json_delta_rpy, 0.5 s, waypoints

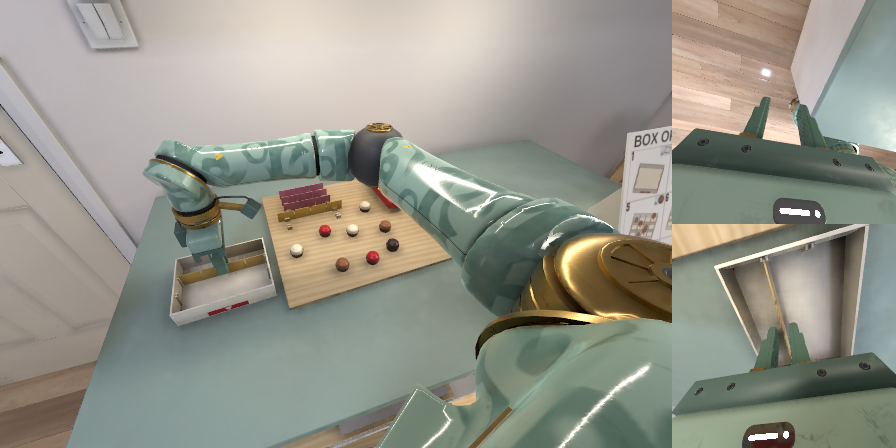R 583 -147 834, 1 1 -100, -90 43 0, 16. L 551 201 899, 0 -1 -100, -45 -89 1, 38. Base. Head -46 42. Camera 189 -61 1237, 51 -54 -67, -72 -69 0

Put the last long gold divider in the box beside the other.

{"right": {"position": {"x": 0.5, "y": -55.7, "z": 46.1}, "rotation": {"roll": -0.4, "pitch": 0.3, "yaw": -0.5}}, "left": {"position": {"x": -0.1, "y": 0.0, "z": 0.0}}, "base": {"forward": 0.1, "left": 0.2, "turn_left": 0.0}, "head": {"pan": 0.1, "tilt": 0.0}}
